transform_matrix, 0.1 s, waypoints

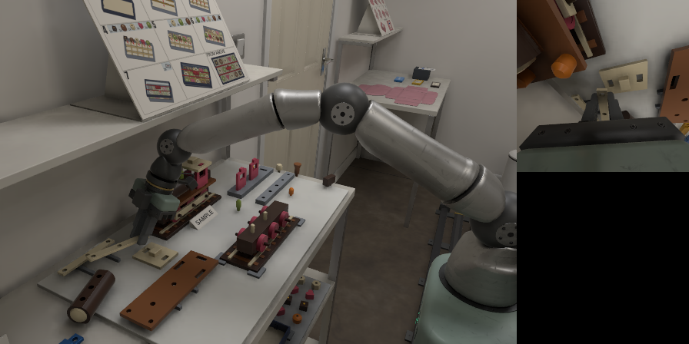R 740 261 53, 22 36 -91, -96 24 -13, 17. Base. Camera 164 837 591, 40 -81 -43, -89 -46 4
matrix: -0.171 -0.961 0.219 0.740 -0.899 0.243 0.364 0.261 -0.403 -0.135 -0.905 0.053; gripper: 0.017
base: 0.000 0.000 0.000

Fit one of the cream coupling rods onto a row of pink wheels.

matrix: -0.380 -0.882 0.280 0.695 -0.827 0.459 0.323 0.219 -0.413 -0.109 -0.904 0.065; gripper: 0.012
base: 0.000 -0.001 0.000
